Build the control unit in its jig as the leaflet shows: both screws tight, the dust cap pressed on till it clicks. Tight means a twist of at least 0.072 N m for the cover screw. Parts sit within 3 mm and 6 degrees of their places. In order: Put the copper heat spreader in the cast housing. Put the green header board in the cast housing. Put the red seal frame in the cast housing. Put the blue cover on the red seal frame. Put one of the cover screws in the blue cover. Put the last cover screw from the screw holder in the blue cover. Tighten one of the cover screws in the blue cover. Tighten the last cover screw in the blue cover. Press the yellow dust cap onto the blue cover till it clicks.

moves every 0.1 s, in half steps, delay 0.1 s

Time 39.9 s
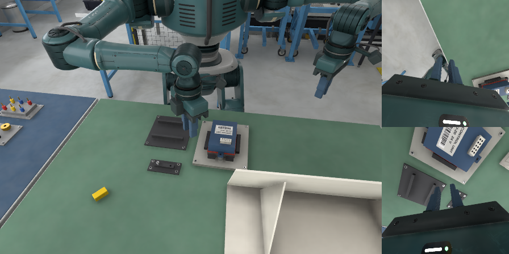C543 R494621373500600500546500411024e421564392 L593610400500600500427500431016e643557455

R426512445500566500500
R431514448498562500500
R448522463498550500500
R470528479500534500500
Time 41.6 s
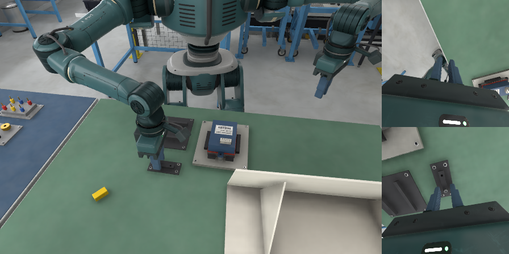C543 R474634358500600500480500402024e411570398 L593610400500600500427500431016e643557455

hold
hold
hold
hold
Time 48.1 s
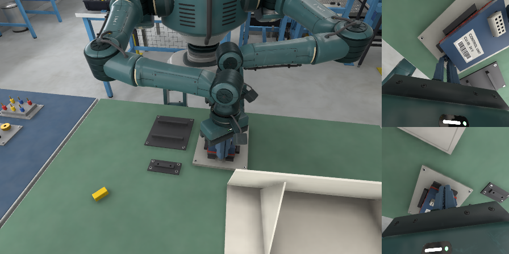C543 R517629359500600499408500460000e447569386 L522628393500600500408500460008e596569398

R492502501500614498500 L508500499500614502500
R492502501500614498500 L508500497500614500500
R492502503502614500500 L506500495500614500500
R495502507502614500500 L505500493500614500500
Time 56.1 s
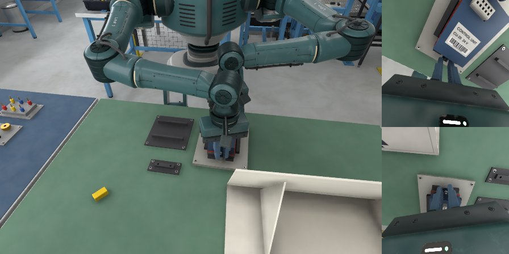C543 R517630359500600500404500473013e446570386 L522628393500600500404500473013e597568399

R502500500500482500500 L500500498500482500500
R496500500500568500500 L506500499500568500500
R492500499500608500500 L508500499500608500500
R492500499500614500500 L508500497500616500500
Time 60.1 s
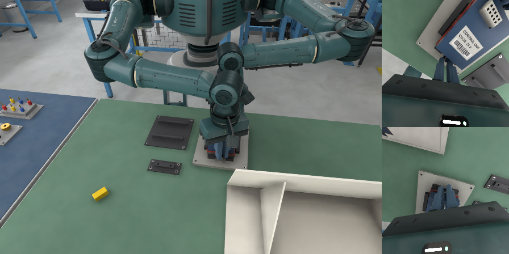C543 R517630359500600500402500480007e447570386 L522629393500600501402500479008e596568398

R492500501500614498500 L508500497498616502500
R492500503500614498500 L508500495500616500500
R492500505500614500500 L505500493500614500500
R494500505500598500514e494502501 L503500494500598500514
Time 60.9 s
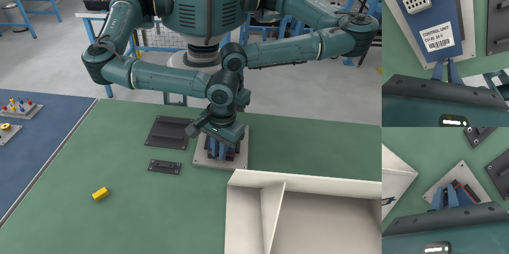C543 R515630360500600500418500557012e444572387 L524629392500600500418500557013e598565399

R508500497500386502500 L492500503500386498500
R508500501500386500500 L492500501500386498500
R506500501500386500500 L492500499500386500500
R506500501500402502487 L494500499500402500487e498506500
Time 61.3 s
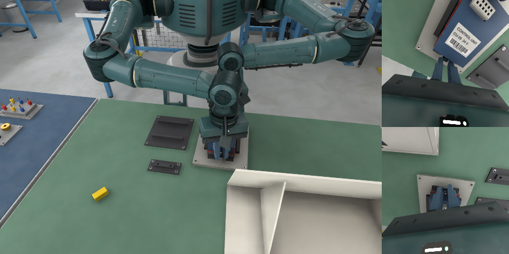C543 R516630359500600500404500473012e446570386 L522629393500600500404500473013e596568398

R502500500500484500500 L500500500500484500500
R496500498500568498500 L506500499498568500500
R492500499500606500500 L508500499500606500500
R490500501500614500500 L508500499500614500500
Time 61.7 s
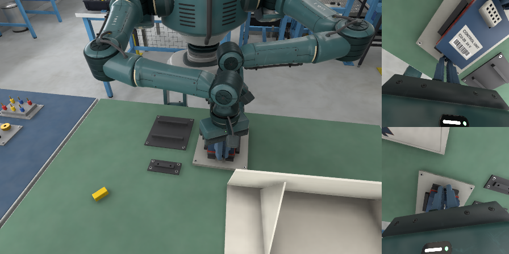C543 R517630359500600500402500479007e447569386 L522628393500600500402500479008e596568398

R492500501500614498500 L508500497500616502500
R492500503500610500500 L506500495500610502500
R494500503500592500500 L506500495498592500500
R496500502500570500500 L504500496498570500500
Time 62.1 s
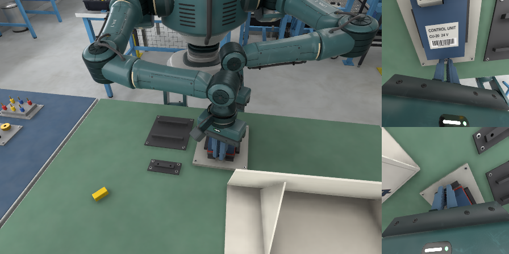C543 R515630360500600500419500559007e445571387 L524629393500600500419500559008e598565399

R498500502500538500500 L502500496500538500500
R498500500500512500500 L500500498
hold
L498500498500500500500
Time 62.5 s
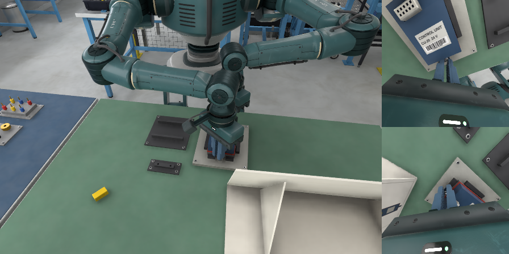C543 R515630360500600500436500577007e445572387 L524629392500600500436500577008e598564399

hold
R500500500500496500514 L498500498500496500515
R500500498500474500505 L498500500500474500505
R502500498500446500500 L496500502500446500500
R506500497500418500500 L496502502498416500500
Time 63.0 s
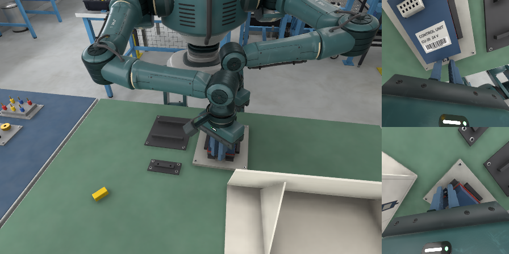C543 R514630360500600500426500567012e444572387 L524628392500600500426500568013e598565399

R508500497500396500500 L494502505500396500500
R508500499500388502500 L492500503500388500500
R508500499500386502500 L492500501500386500500e496506498
R508500501500384500500 L492500499500384500500
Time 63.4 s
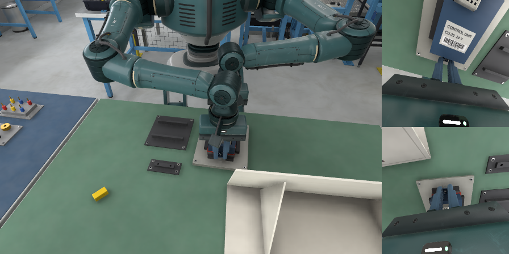C543 R516630359500600500401500485012e446570386 L522629393500600500401500485013e597567398

R506500501500400500487 L494500497500400500487
R502500500500482500500 L500500500500482500500
R494500499500568500500 L506500499500568500500
R492500499500608500500 L506500499500606500500
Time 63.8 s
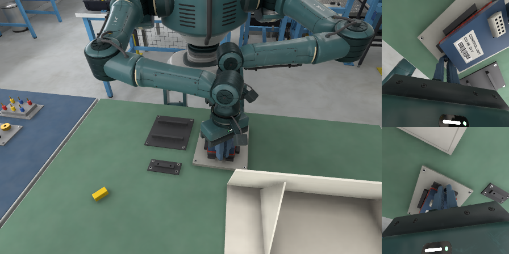C543 R517630359500600500405500469008e447570386 L522629393500600500405500469008e596568398

R490500501502614500500 L508500499500614500500
R492500503500614498500 L508500497500616502500
R492500505500614500500 L508500495500614502500
R492500505500614500500 L505500493498614500500
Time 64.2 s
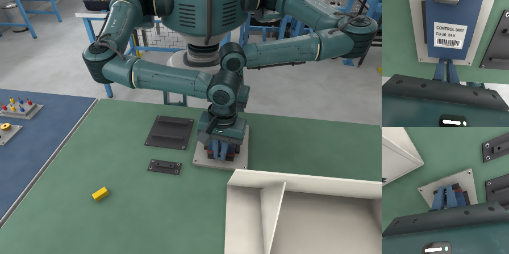C543 R515630359500600499410500544008e445571387 L523629393500600501410500543008e598566399

R494500505500598498515 L503500494498598500514
R500500502500516500505 L500500498500518500505
R504500498502430500500 L496500502500432500500
R506500497502392502500 L496500500498392500500
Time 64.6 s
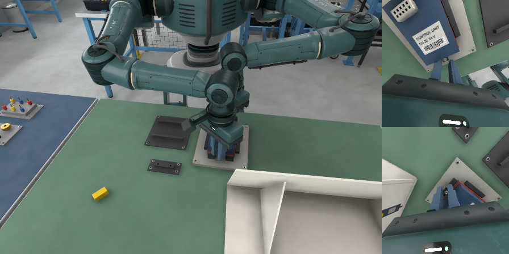C543 R515630360500600500431500572012e444573387 L524629392500600500432500573013e598564399

R506500495500386502500 L492500505500386500500
R508500497500386500500 L492500503500386500500
R508500499500386500500 L492500501500386498500e492504497
R508500501500386500500 L492500499500386498500e492506497
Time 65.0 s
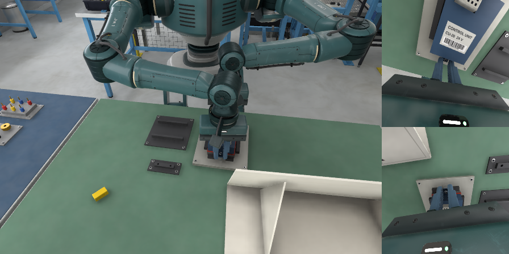C543 R516630359500600500400500494012e446571386 L522629393500600500400500495013e597567399

R506500501500404500487 L494500497500402500487
R502500500500484500500 L500500500500482502500
R494500499500568500500 L506500499500568500500
R492500499500606498500 L508500499500608500500
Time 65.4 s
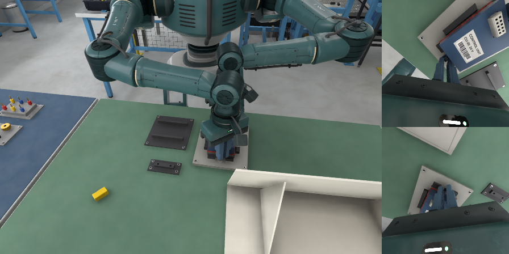C543 R517630359500600500405500469007e447570386 L522629393500600500405500469008e596568398

R490500501500614500500 L508500497500616500500
R492500503500616500500 L508500495500616502500
R492500505500614500500 L506500495500616502500
R492500505500614498500 L505500493498616502500
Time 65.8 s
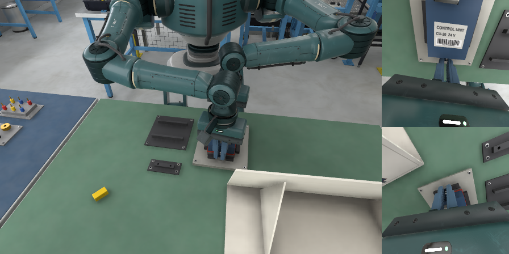C543 R515630359500600500410500544007e445571387 L523629393500600501410500543008e597566399

R494500505500598498514 L503500494498600502514
R498500502502516500505 L500500498498518500505
R504500498502430502500 L496500502500432498500
R506502497500392502500 L496500500500394498500
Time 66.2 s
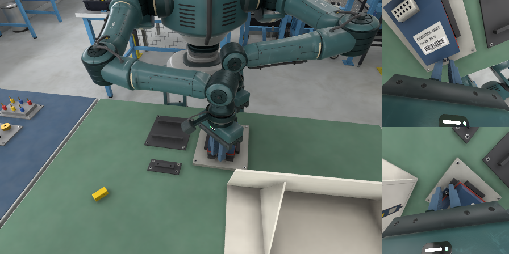C543 R515630360500600500431500573013e444573387 L524629392500600500431500572013e598565399

R508500495500386500500 L494500503500386500500e494504499
R508500499500386500500 L492500503500386500500
R508500499500386500500 L492500501500386500500
R508500501500386502500 L492500499500386500500
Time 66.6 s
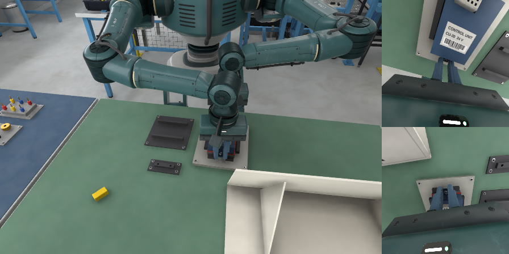C543 R516630359500600500401500484012e446570386 L522629393500600500401500484013e597567398

R506500501500402500487 L494500499500402500487
R500500500500484500500 L500500500500484500500
R494500499500570500500 L504500500500568500500
R492500499500608500500 L508500499498606500500
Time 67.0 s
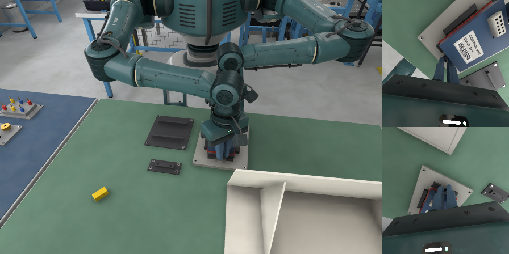C543 R517630359500600500408500460008e447569386 L522629393500600501408500460008e596568398

R492500501500614498500 L508500499498614500500
R492500503500614498500 L508500497500616500500
R492500503500610500500 L506500495500612500500
R494500505500592500500 L504500496500594502500
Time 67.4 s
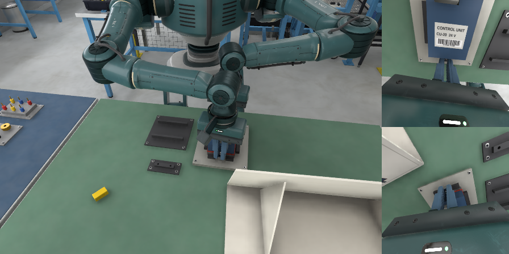C543 R515630359500600500410500544008e445571387 L523629393500600500410500543008e597566399

R496500504500568500500 L504500496500570502500
R498500502502538500500 L502500496500540500500
hold
hold
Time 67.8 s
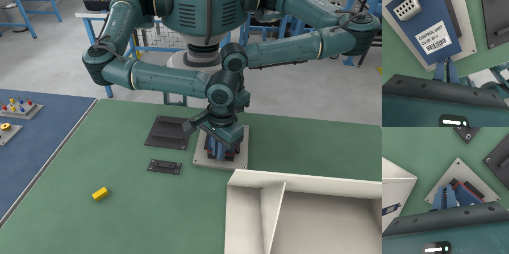C543 R515630360500600500436500577008e445573387 L524629392500600501436500577008e598564399

R500500500500500500500
hold
R500500500500496500515 L500500500498496500514
R500500500500474500505 L498500500498474500505
R502500498500446500500 L496500502500446500500
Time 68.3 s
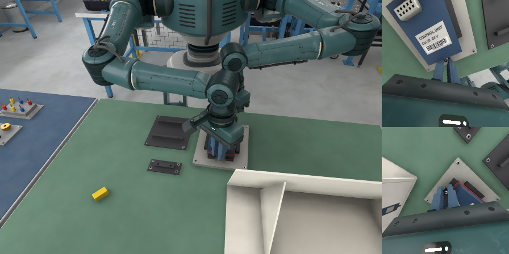C543 R515630360500600500433500575016e445573387 L524629392500600500434500575015e598564399

R504502498500418500500 L496500502500416500500
R508500495500396500500 L494500503500396500500
R508500497500386502500 L492500503500388500500
R508500499500386502500 L492500501500386500500
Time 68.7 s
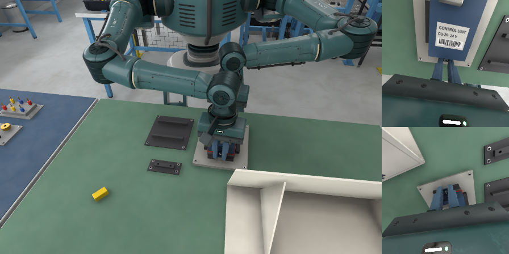C543 R516630359500600500401500517013e445571387 L523629393500600500401500517013e597566399

R508500501500386500500 L492500499500386500500e494508499
R506500503500402500487 L494500497500402500487e494506499
R500500502500482500500 L500500500500482500500
R494500499500568500500 L504500502500568500500
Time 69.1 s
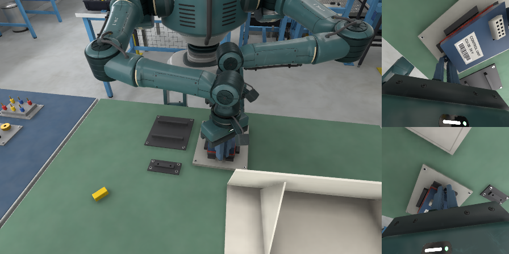C543 R517630360500600500415500447008e447569386 L521629393500600500415500447008e596569398

R492500499500606498500 L506500501500606500500
R492500499500614498500 L508500499500612500500
R492500501500614500500 L508500499500614500500
R492500503500614500500 L508500497500614500500
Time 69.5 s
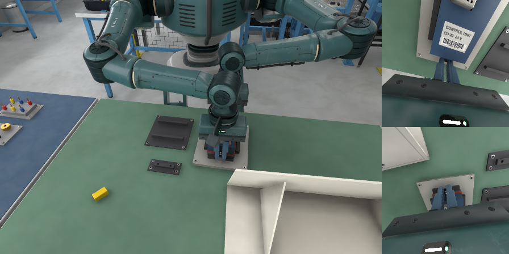C543 R516630359500600500403500523007e446571386 L523629393500600500403500523008e597566399

R492500505500614500500 L506500495500614500500
R494500505500598500514 L504500496500598500514
R498500500500516500505 L500500498500518500505
R504500498500432500500 L496500502500432500500
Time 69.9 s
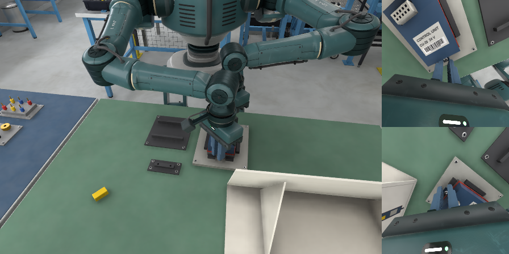C543 R515630359500600499438500578019e444573387 L524629392500600500438500579013e598564399

R506502499500392502500 L494500503500392500500
R508500495500384500500 L492502505500386500500
R508500497500386500500 L492500503500386500500e494506499
R508500501500386502500 L492500501500386500500
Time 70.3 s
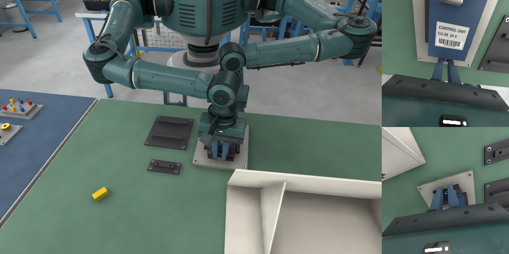C543 R516630359500600500401500516012e445571387 L523629393500600500401500517013e597567399

R506500501500386502500 L494500499500386498500
R506500501500402500487 L496500496500402500487
R502500500500484500500 L498500498500482500500
R494500499500570500500 L504500502500568500500
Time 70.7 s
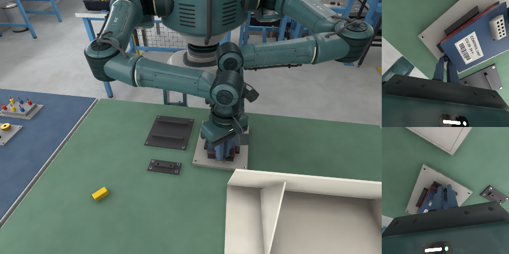C543 R517630359500600500415500447008e447569386 L521629393500600500415500447008e596568398

R492500499500606498500 L506500501500608500500
R492500501500614498500 L508500499500614502500
R492500503500614500500 L508500497500614502500
R492500503500614500500 L508500495500614500500
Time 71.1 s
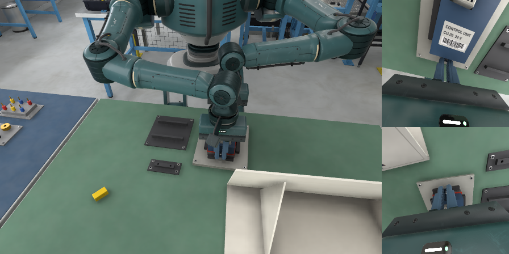C543 R516630359500600500403500523007e446571387 L523629393500600500403500523008e597566399

R492500505500614498500 L505500493498614500500
R494500505500598498514e494502501 L503500494498598500514
R498500502502516500505 L500500498500516500505
R504500498502430500500 L496500502500430500500
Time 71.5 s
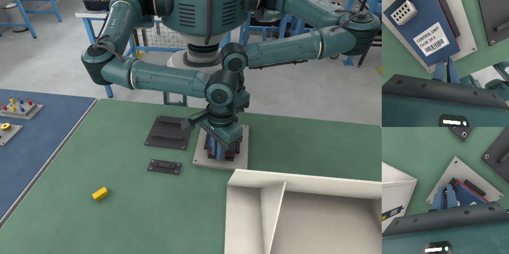C543 R514630360500600499442501582012e444572387 L524629392500600500442500582013e598564399

R506500495500392502500 L494500503500392500500
R508500495500386502500 L492500505500386500500
R508500497500386500500 L492500503500386498500e492506497
R508500499500386500500 L492500503500386498500
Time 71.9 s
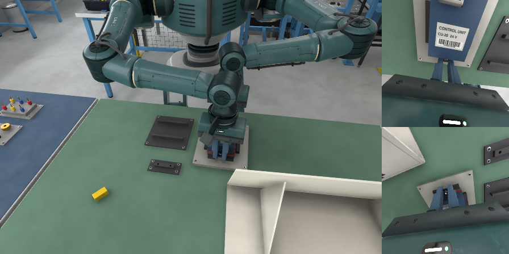C543 R516630359500600500401500516013e446570386 L523629393500600500401500516013e597566399

R506500501500386500500 L492500499500386500500
R506500503500402500487 L494500497500402500487
R502500500500484500500 L500500500500484500500
R494500499500570500500 L506500499498570500500
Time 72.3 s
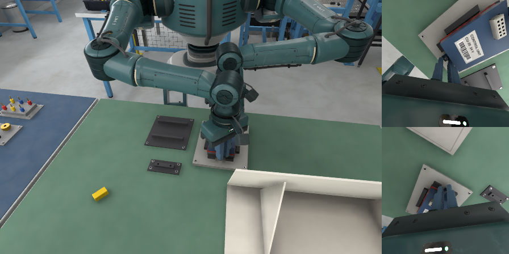C543 R517630359500600500415500447008e447569386 L521629393500600501415501447009e596568398

R492500499500608500500 L508500499500608502500
R492500501500614500500 L508500497500614502500
R492500503500614498500 L508500495498614500500
R492500503500610498500 L505500493498612500500
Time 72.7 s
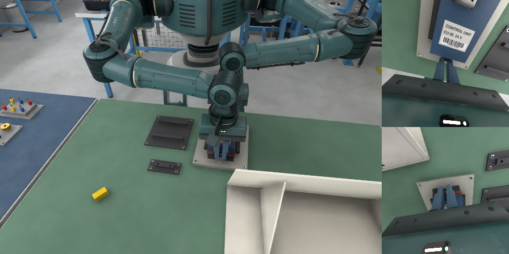C543 R515630359500600499406500534007e445571386 L523629393500600500406500533008e597566399

R494500505502592500500 L503500494500594500500
R496500504502568500500 L503500494500570502500
R498500502500538500500 L502500496498540502500
hold
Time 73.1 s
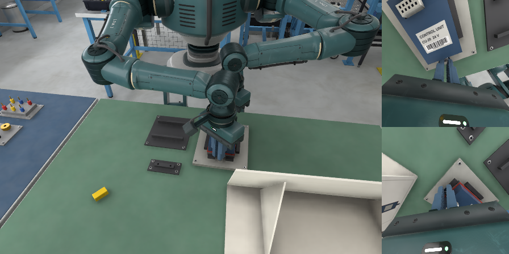C543 R515630360500600500435500576007e444572387 L524629392500600501434499575008e598565399

hold
hold
R500502500500482500514 L498502498500482500514
R502502500500458500505 L496502498500458500505
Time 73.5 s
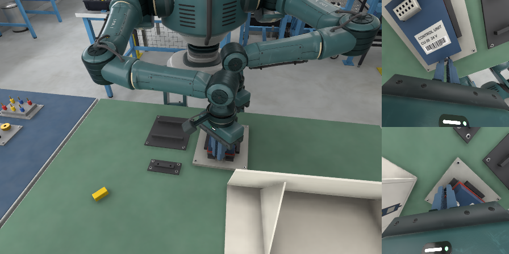C543 R515630360500600500432500573012e444572387 L524629392500600500432500573010e598565399

R504502498500426500500 L494502501500426498500
R506502497500400502500 L494502503500400498500
R506502497500388502500 L494502503500390500500e494504499
R506502499500386500500 L494500503500386500500
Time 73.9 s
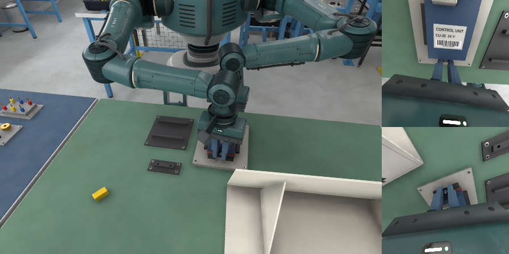C543 R516630360500600500403500524012e445571387 L523629392500600500403500524013e597566398

R506502501500386500500 L494500501500384500500
R506502501500400502487 L494502499500400500487
R502502500500478500500 L500502498500478500500
R496502498500562500500 L504502500500562500500
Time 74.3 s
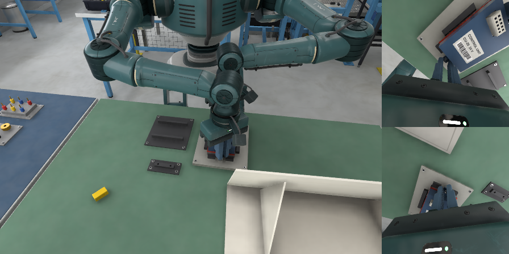C543 R517630360500600500412500453008e447569386 L521629393500600500412500453009e596568398

R492502499500598500500 L506502499500598500500
R492502499500604500500 L508502497500606500500
R492502501500604498500 L508500497500608500500
R492502503500606498500 L506500495500608500500
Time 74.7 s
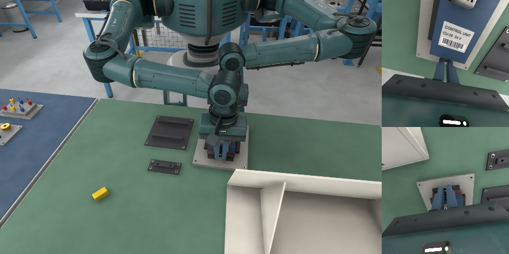C543 R516630360500600500403500522008e446570386 L523629393500600500402500522008e597566398

R494502503500606500500 L505500493500606502500
R494502503500590500514 L503502494500590502514
R498502500500514500505 L500502498498516500505
R502502498502436502500 L496502500498438500500
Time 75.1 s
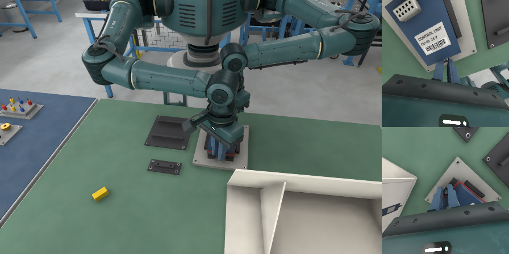C543 R515630360500600499437501578016e444572387 L524629392500600501437500578014e598564399

R506502497500402502500 L496502498500402500500
R506502497500394500500 L494500503502396500500
R506502499500394500500 L494500503502396500500
R506502499500396500500 L494502501500396500500
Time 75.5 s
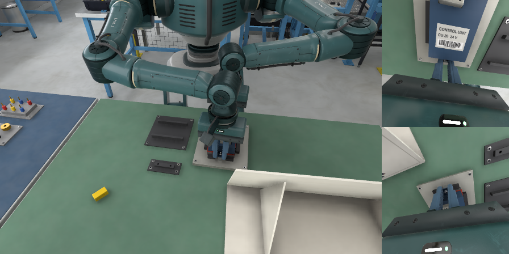C543 R516630360500600500401500516013e445571386 L523629393500600500401500517013e597566399

R508502499500396502500 L494502499500396498500
R506502501500410502487 L494500499500410500487
R500502502500484500500 L500502500500484500500e500498500
R494502499500562498500 L506502499500562500500
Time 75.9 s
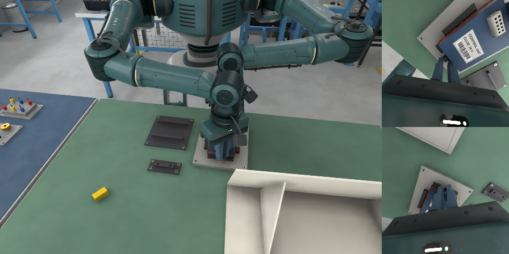C543 R517630360500600500412500452008e447569386 L522629393500600500412500452009e596569398

R492502499500598498500 L506500499500598500500
R492502501500606500500 L506500497500606500500
R492502503500608500500 L506500495500606502500
R494502503500608500500 L506500495500606502500
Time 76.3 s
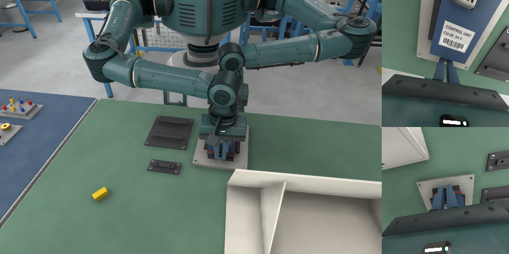C543 R516630359500600500402500522008e446570386 L523629393500600500403500522008e597566398

R494502505502606500500 L503502494498606502500
R496502504500592498514 L501502494498592500514
R500502502500516500505 L498502498500518500505
R504502498502438500500 L496502500500438500500
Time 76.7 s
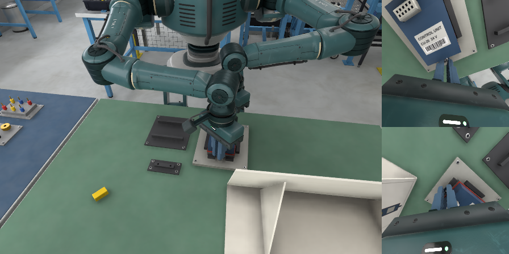C543 R515630360500600499437501578012e444572387 L524629392500600500437500578013e598564399

R504502498500402500500 L496502500500400500500
R504502496500394500500 L494500503500394500500e494506499
R504502496500394502500 L494500503500396500500
R506502497498396502500 L494502501500396500500
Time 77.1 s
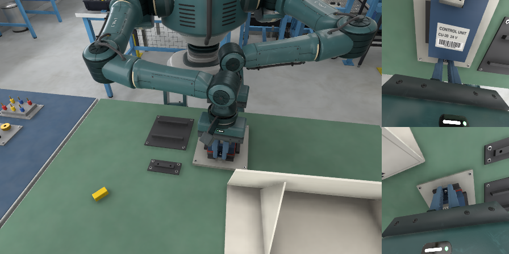C543 R516630360500600501401500517013e445571387 L523629393500600500401500517013e597566398

R506502501498396500500 L494500501500394500500
R504502502500410500487 L494500499500410500487
R500502500500484500500 L498502498500484500500
R496502498500562500500 L504502500500564500500
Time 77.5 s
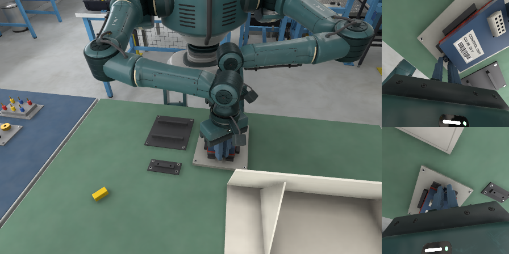C543 R517630360500600500412500453008e447569386 L522629393500600500412500452009e596568398

R494502499500598500500 L506500499500598500500
R492502501500606500500 L506500497500606500500
R492502503500606498500 L506500497500606502500
R494502503500604498500 L506500495500602502500
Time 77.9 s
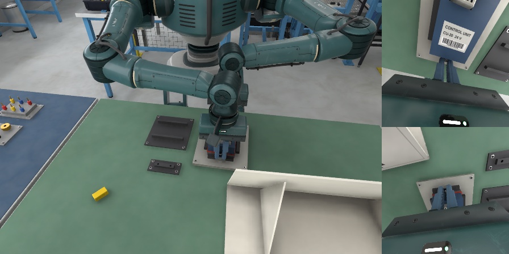C543 R516630359500600499405500532008e445571387 L523629393500600500405500532008e597566399

R494502503502586500500e498500500 L504502496500586500500
R496502502502564500500 L502502496498566500500
R498502502500536500500 L500502496498536500500
R498502500500512500500 L498502498500512500500
